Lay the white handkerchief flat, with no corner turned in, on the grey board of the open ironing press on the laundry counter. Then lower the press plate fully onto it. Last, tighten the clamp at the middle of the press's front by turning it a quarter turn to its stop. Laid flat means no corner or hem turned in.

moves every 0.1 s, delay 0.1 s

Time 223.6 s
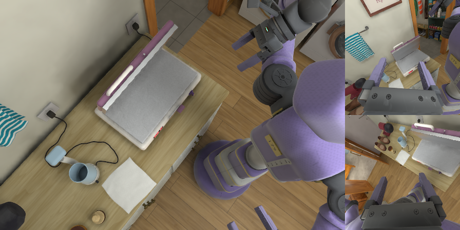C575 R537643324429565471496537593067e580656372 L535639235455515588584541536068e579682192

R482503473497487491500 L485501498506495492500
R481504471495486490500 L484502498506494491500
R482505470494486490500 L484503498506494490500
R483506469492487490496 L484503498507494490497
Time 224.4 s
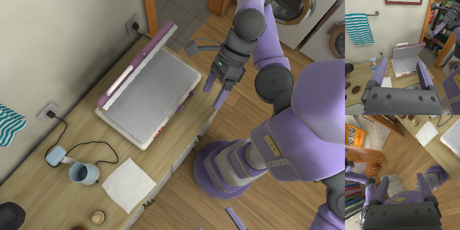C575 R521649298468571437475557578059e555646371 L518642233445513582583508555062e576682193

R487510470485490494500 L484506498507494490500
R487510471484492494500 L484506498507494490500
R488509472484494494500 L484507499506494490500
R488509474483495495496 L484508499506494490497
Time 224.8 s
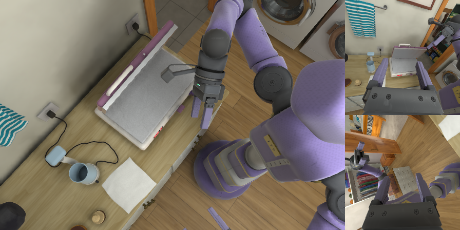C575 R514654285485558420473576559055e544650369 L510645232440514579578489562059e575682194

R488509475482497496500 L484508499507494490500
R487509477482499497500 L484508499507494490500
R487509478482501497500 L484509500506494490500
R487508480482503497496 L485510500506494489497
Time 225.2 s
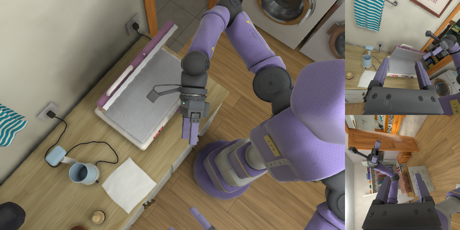C575 R508658274492535407476590536051e538654367 L502649232435516575569470566056e572681195

R487508483482504498500 L485510500506494489500
R486508485482506499500 L485511501506494490500
R486508487483508499500 L485511502506494490500
R486509489484510499496 L485512502506494490497
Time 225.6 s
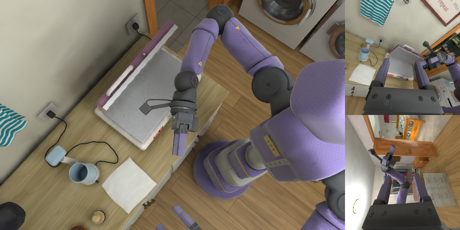C575 R501662266487509401481597512047e533659364 L494654233432520570557453568053e569681197

R486512491486512499500 L486513501506494490500
R485513494488513498500 L486513502506493490500
R486513496488514498500 L487513503506493490500
R488514498489515498500 L487513503506494490496
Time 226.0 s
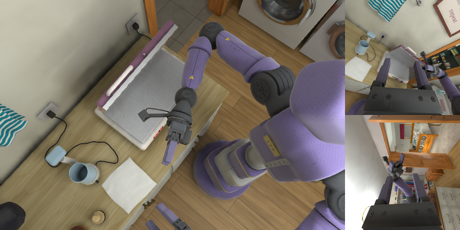C575 R493667262469490405484599494043e530673360 L486660234429524566542439568050e566681199

R489515499491516498500 L487514503506494490500
R490516499492516497497 L488515504506494490500
R491516500494516496500 L488516504506493490500
R492517501495517496500 L488516505506493490496
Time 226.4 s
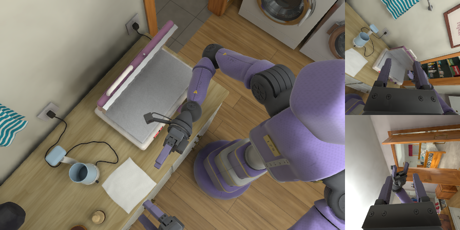C575 R487674262447479418486598484043e534692353 L479667235427529562525427564046e563681202

R494518501496517496500 L488516505505493490500
R496518501498517495500 L489516506505493490500
R498519502499517493500 L490517506506493490500
R499520502500517493500 L490518506506493490500
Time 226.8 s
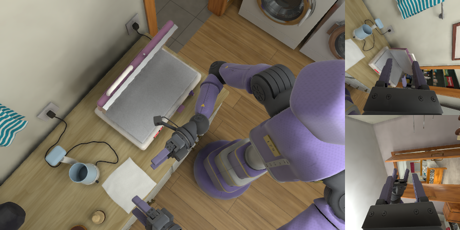C575 R484682263426481436489598483040e541705344 L473674238426536557506420559042e560681206

R502521501502516492500 L491518507505493490500
R504521501503515491500 L491517507505492490500
R506520501503515490500 L492518507505492490500
R509520500504514489500 L493519508505492490500
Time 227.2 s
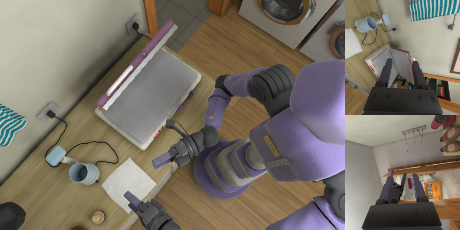C575 R484691264411493456498599488040e547712335 L468683241426543552487415551042e557681211

R512520499505512488500 L493519509505492490500
R513520498506511487500 L494519509505492490500
R516519497507510487500 L495519509505492491500
R519517496507509486500 L495519509505492491500
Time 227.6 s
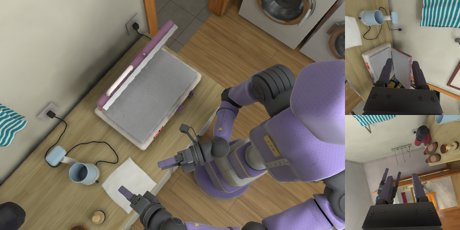C575 R489701263405513473515599495040e553717325 L463692245427550547468415542042e553681216

R520516495507508485500 L496518509504492491500
R520514494507506485500 L498516508504492492500
R518511495506504488500 L499512506503494494500
R514508497505503491500 L500508504502496496500
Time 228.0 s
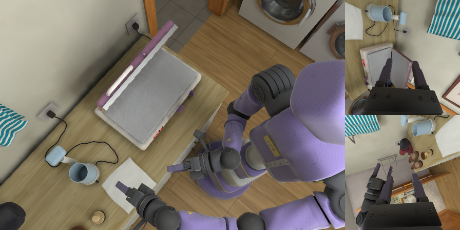C575 R497707261408536486536593503040e558719314 L461700249429556542453417531042e551681222

R508504499503502495500 L502504503
R504501499 L503500502500499499500
hold
hold
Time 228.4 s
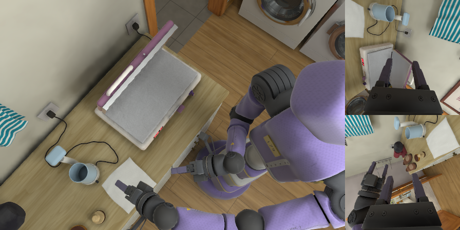C575 R500709260410542490542591505040e560719309 L460701249429558541450418529042e550680224

L503499500
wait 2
L505498500
R502499501 L506498500
hold
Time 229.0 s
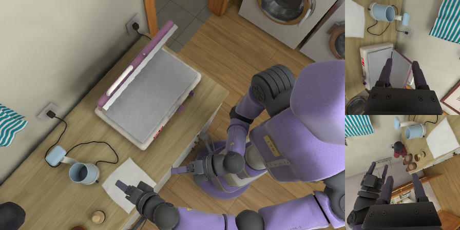C575 R500709260410542490542591505040e560719309 L461701249429558541450418529042e550680224

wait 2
R501500500 L503500500
R502502500e498503497 L503502500e499504504
R502506500e498507497 L503506500e499507503
R502510500e498511498 L502510501e498509501
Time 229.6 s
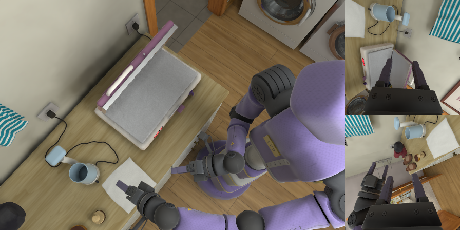C575 R500710261410542490542591505040e560720310 L461702249429558541450418529042e550682224

R501514500e497514498 L502513501e498512500
R501517500e497517498 L503516500e499516500
R501520500e498519498 L503519500e499518500
R502523500e499520499 L503523500e499520500
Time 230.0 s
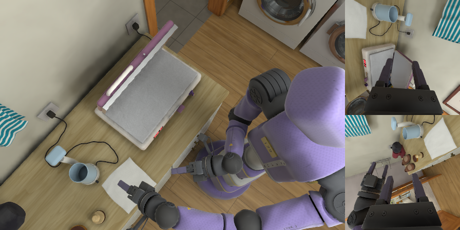C575 R500716260410542490542591505040e560726310 L461708249429558541450418529042e550688223

R502526500e500521501 L503525500e499521501
R502522500e499520499 L503522500e499520501
R502519501e498520498 L502519500e498518500
R501520500e498520498 L502519500e498519500
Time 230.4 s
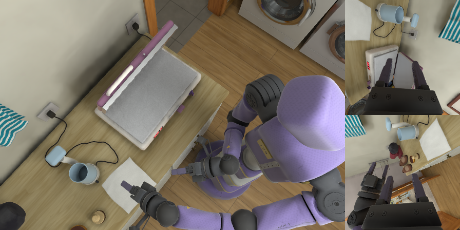C575 R500727260410542490542591505040e561735310 L461719249429558541450418529042e550698223

R501521500e498520498 L503520500e499520500
R502520500e498520498 L503520501e499520500
R502519500e497520497 L503519501e498519500
R501519500e497520498 L502519501e498519500
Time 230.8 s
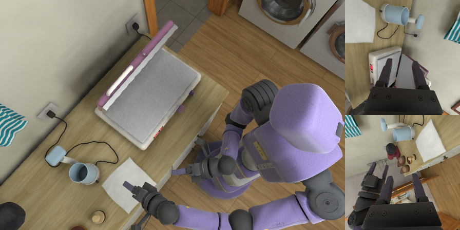C575 R500736260410542490542591505040e561745310 L461728249429558541450418529042e550707222

R501519500e498520498 L502518500e498519500
R501520501e498520498 L503519500e499520500
R502520501e498520498 L503519500e499520500
R502521500e498520498 L502520500e498520500
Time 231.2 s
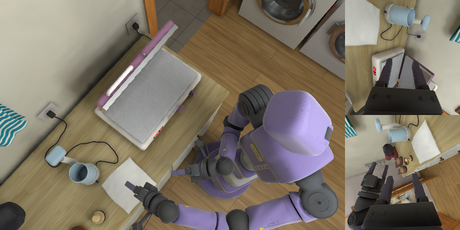C575 R500745261410542490542591505040e561754310 L461737249429558541450418529042e550716221

R501520500e498520497 L502520500e498520500
R501519500e497520497 L503519500e499520500
R502520500e498520498 L503520500e499520500
R502520500e498520498 L502519501e498520500
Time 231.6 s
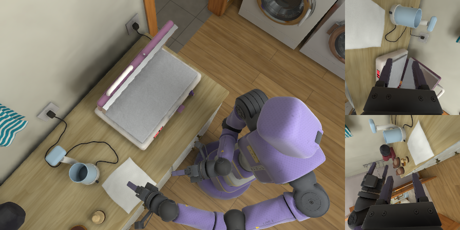C575 R500754260410542490542591505040e560763310 L461747249429558541450418529042e550726221

R501520501e498521498 L502520501e498521500
R501519501e497521497 L502519500e498521499
R501520500e497521497 L502519500e498521499
R501520500e498521497 L502520501e498521499
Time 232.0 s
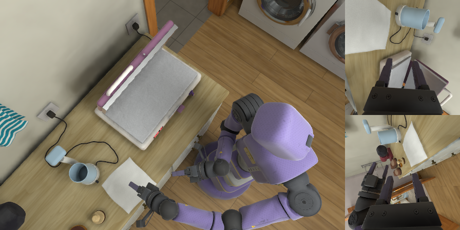C575 R500764261410542490542591505040e560772310 L461756249429558541450418529042e550736220

R501520500e498521497 L503520501e498522499
R502522500e498521498 L503521500e499522499
R502521500e498521498 L502521500e498521499
R501520500e498521498 L502520500e498521499
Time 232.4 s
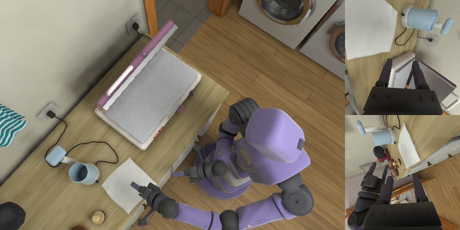C575 R500773260410542490542591505040e560782310 L461765249429558541450418529042e549746218

R501520500e497521498 L502520500e498522499
R501521500e498521498 L502520500e498522499
R501520500e498521498 L502520501e498522499
R502519500e498521498 L502520501e498522499
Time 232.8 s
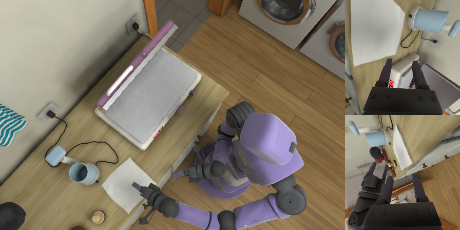C575 R500783260410542490542591505040e560792310 L461775249429558541450418529042e549756217

R502519501e498521498 L502519501e498522499
R501518501e497521496 L502517500e498521498
R501515500e496521494 L502514500e497520497
R501511500e497516495 L502510500e498515499
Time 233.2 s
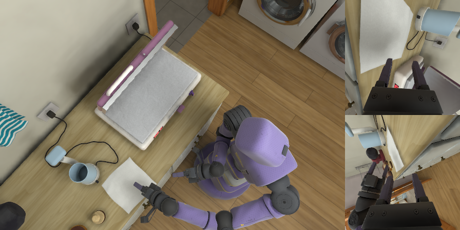C575 R500791261410542490542591505040e560801310 L461784249429558541450418529042e548766216

R501507500e498509497 L502506500e499509500
Re498503499
hold
hold
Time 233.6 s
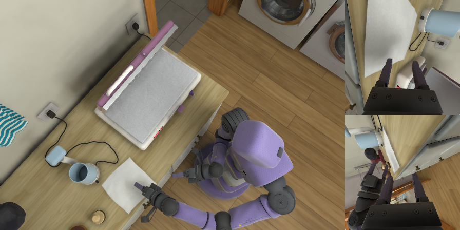C575 R500795260410542490542591505040e560806309 L461787249429558541450418529042e548771215

hold
hold
hold
L497503501
L491507501500500501500
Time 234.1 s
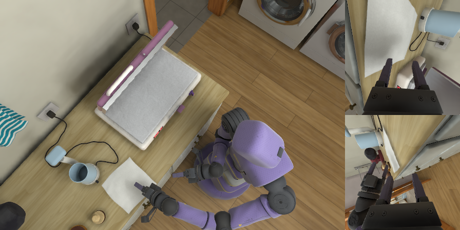C575 R500795260410542490542591505040e560806309 L461787249429558541450418529042e548770215

L489512500
L491515500
L496515500
L501513501501499500500
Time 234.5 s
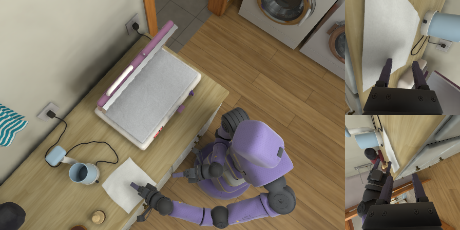C575 R500795260410542490542591505040e560806309 L456793250429557541451418529042e545769220

L503509501
L506505501
L510505502499499500500
L514505504500497499500
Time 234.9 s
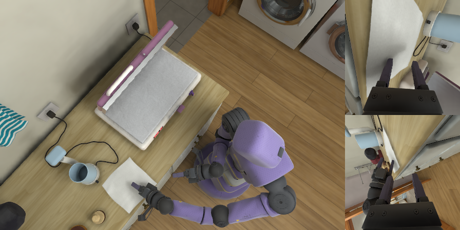C575 R500795260410542490542591505040e560806309 L457796250428556540451417528040e546771221

L517504505500497499500
L517504505500497499500
L517504505500497498500
L517505505500497498500
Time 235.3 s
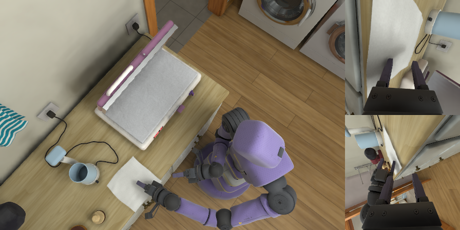C575 R500795260410542490542591505040e559806309 L462796252426556537450417525040e550776217

L517504506500497499500
L516504505
L511503504500499498500
L507500502500499498500
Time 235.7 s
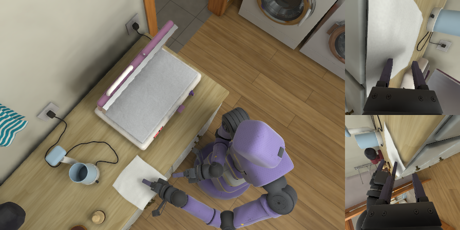C575 R500795260410542490542591505040e559806309 L468796253424556534450417523040e554780215

L504494497
L503489490501501501500
L502491478502502504500
R501500500 L502498467502503505500
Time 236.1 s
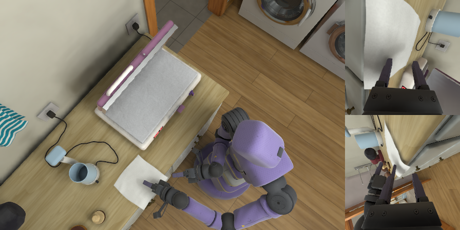C575 R500795260410542490542591505040e559806309 L469793250424555535450416523042e555780213

R499503497 L502502462503503506500
R496506494 L502502462503503506500
R494509492 L502502463503503506500
R493510491 L502504466503503506500
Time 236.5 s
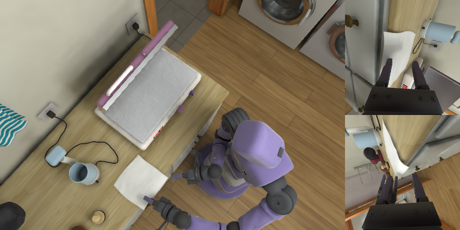C575 R498797259410542490542591505040e559806308 L470794234422547541458412522042e561780205

R492510491 L501513478
R492510492 L500520490500501502500
R494509493499500499500 L499519498500500501500
R495507494 L500514502
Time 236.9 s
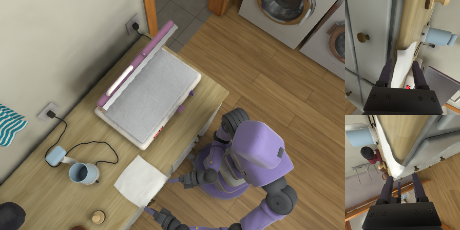C575 R495802254410542490542591505040e557806306 L470800225421542544463409520042e564781203

R498504497 L501508503
R500501500500499500500
hold
R501499501
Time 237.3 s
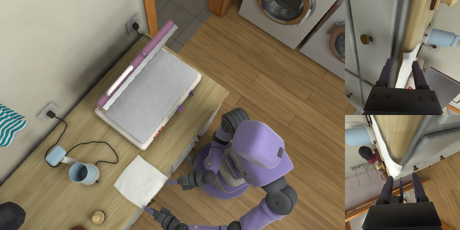C575 R493803253410543489542590505040e556806305 L469803225421542544463409520042e564782205

hold
hold
hold
L500498502
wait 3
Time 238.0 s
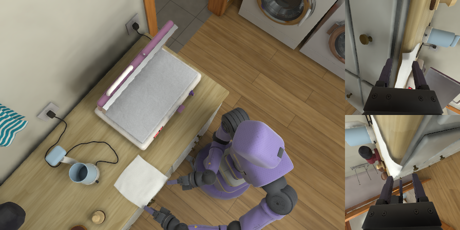C575 R494803253410543489542590505040e556806306 L469803226421542544463409520042e563782205

R496499502 L497499504
R490499503 L492499508
R485499504500501500500 L489499510500501500500
R483499505 L488498510
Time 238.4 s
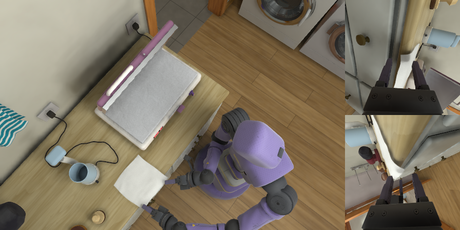C575 R490803253410543489542590505040e555805306 L466803228421542544463409520042e561781207

R486496505 L490495509
R490492504500500500460 L493491508500500500460
R495490502 L498490504500500500460
R499490500 L501489501500500500460
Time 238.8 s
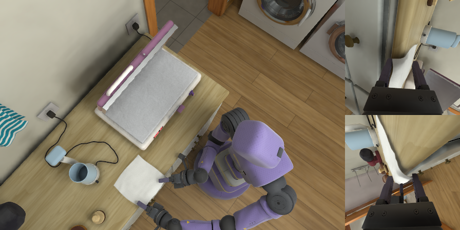C575 R484801255410543490543590505040e551805305 L461801231421542545463409520042e556779211

R501494500 L502493500500500500463
R502497501
hold
hold
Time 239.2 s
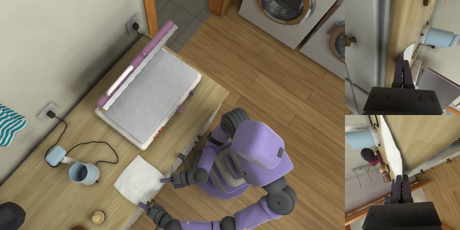C575 R484799255410543490543590505002e550805304 L461799231421542545463409520002e555778210

hold
hold
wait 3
L503498500
hold
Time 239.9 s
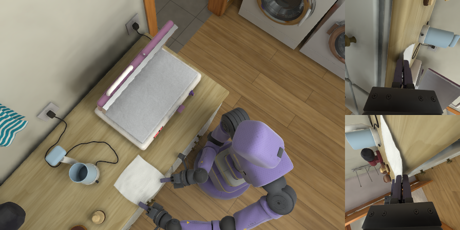C575 R484799255410543490543590505002e550805304 L461799231421542545463409520002e555778210

hold
hold
R500497500 L502496502
R500491500e500492498 L502490502e499489500
R501484501500500501500e503484498 L502483501499500501500e499479501
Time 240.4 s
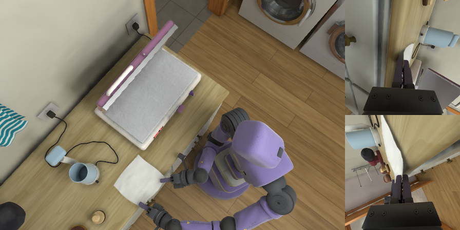C575 R484798255410543490543590505002e550805304 L461798231421542545463409520002e556778210

R502477501e503479497 L503476500e499474502
R502473501e501478494 L503472501e498473502
R501475500e500478495 L502474501e498474502
R500479500e501479497 L502479501e498476504
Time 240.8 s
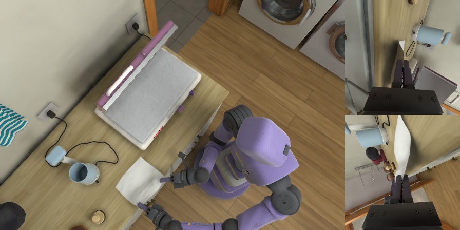C575 R484788255410542490542591505002e551796303 L462788231421542545464409521002e556768209

R501480501e501479498 L502479501e498476504
R502481501e501479499 L502480501e498477505
R501481501e501479498 L502480501e498477505
R501480500e501479497 L503480501e498476504
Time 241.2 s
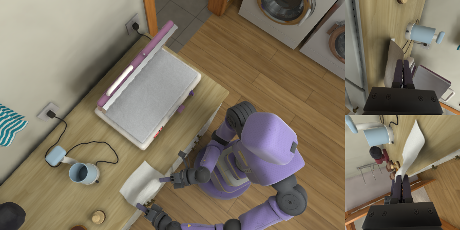C575 R484779255410542490542591505002e552787302 L461779230421542545464409521002e556757210

R501482500e502479498 L502482501e497476505
R501489501e503482500 L502488501e497480507
hold
hold
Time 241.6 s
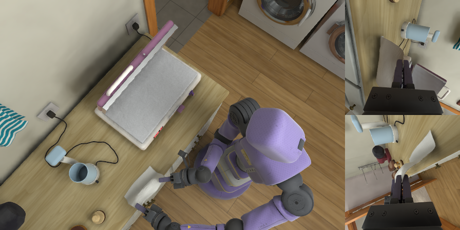C575 R484773255410542490542591505002e554779302 L461773230421542545464409521002e555748211

hold
hold
hold
hold
hold
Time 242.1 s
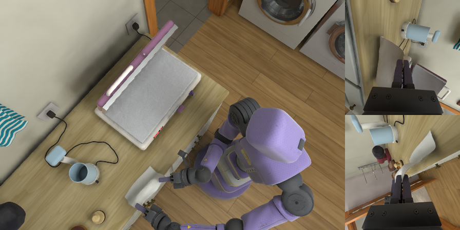C575 R484773255410542490542591505002e554778302 L461773230421542545464409521002e555747211

R500495503 L502495503
R498490505500499500500 L501490505500499499500
R495483510500498500500 L499482508
R492476515500497500500 L497475511500498500500
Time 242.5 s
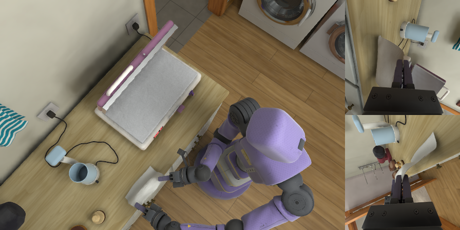C575 R483771256410542489542591505002e554778302 L461771232421542544463409521002e555747211

R489468520500496501500 L495467515500498500500
R488463523500495501500 L494461519500498499500
R487460525500494501500 L494459522500497499500
R488460527499494502500 L495459524500497500500
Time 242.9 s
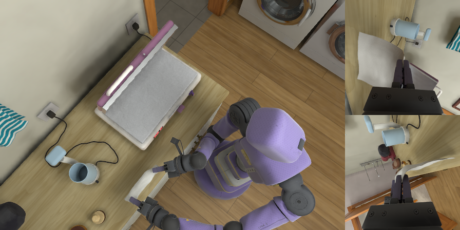C575 R478756265411542482541591508002e546777305 L457756238420543541461410520002e552739210

R490464532499494502500 L497462529500498499500
R492468536500493501500 L500467534
R495475541500491501500 L503474540500499499500
R498481543500490501500 L505480543
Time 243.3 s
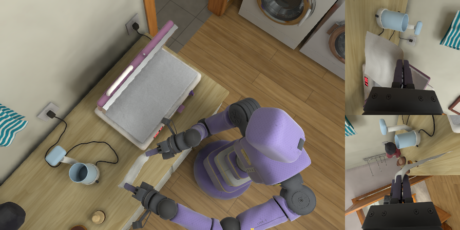C575 R473741280413540472538592512002e534772310 L455741252419544539460410519002e547730214

R500484545499490501500e495494528 L508483545500501499500
R502486545499490502500e498494525 L510486544
R508488545499490502500e501495525 L516489542500501499500
R514489544499490501500e505494531 L523490540
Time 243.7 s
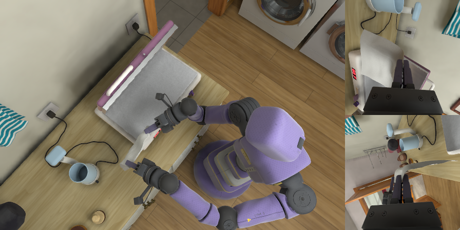C575 R473735300417538458534593517002e531769323 L458734272420546539459411519002e543725223

R524491540500491501500e515494539 L531492536500501500500
R533494534500491501500e525495540 L537495531499502499500
R539497528499491500500e532497535 L541498525
R542499523499492500500e536498528 L541499520
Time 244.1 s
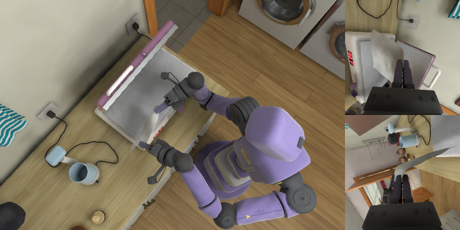C575 R484732317424536447529593521002e538767339 L471732287421547540458412521002e542724226

R538500517500494500500e534498521 L535500516500501500500
R530500514500495499500e529497515 L528500512
R520500510499496499500e518498508 L519500507500501499500
R513501506 L512501504
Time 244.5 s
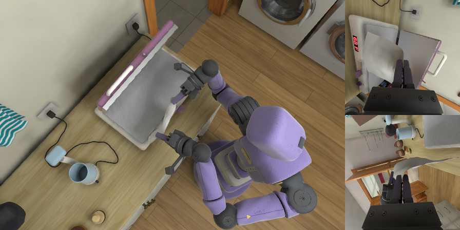C575 R499731325429536440527593523002e552766349 L485731294421546541459411521002e542725225

R507501503500499499500
L502500499
hold
hold
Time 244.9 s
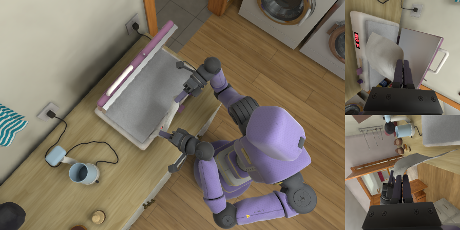C575 R501732326430536439527593524002e554766349 L487732296422547541458412521002e542725226

hold
hold
hold
hold
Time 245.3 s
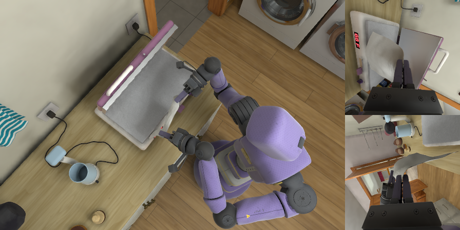C575 R501732326430536439527593524002e554766349 L487732296422547541458412521002e542725226

hold
hold
hold
hold
